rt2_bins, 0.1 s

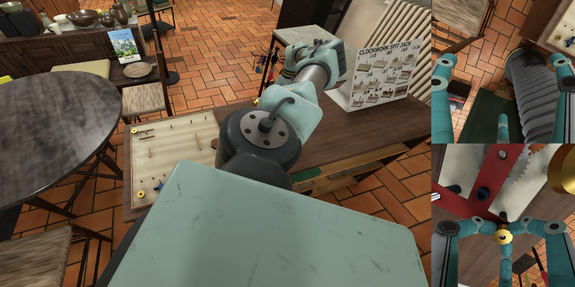R -24 -823 79, 0 0 -100, 65 -76 0, 19, tips 0 -19 132, 15 7 132, -12 13 131. L 488 56 375, 0 0 -100, 0 -100 0, 142, tips 0 82 147, 71 -41 147, -71 -41 147. Base. Head -71 53. Camera 48 -74 654, 19 -57 -80, -95 -33 0

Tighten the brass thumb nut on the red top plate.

0 128 128 128 128 128 126 249 128 129 127 128 128 128 128 128 128 128 128 128 128 128 128 0 128 128 128 128 128 128 128 128 128 128 128 128 128 128
